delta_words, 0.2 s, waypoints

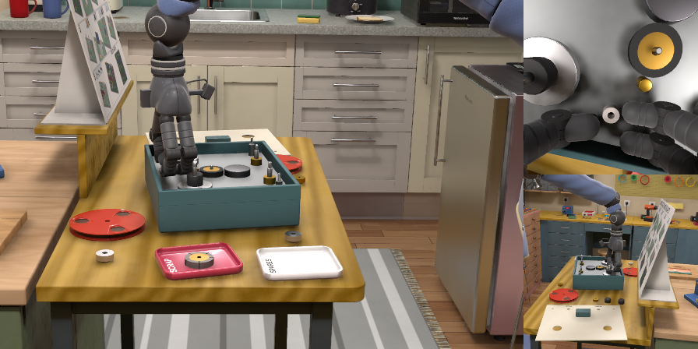R -156 453 1505, 0 100 0, 39 0 -92, 18, tips 0 -21 157, 15 19 159, -15 20 159. Base. Camera 512, 1 29 96, 100 -2 0

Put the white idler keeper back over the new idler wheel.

R down 1 tipaway 0 open 2t500500502i500501501m500501501 B500500500
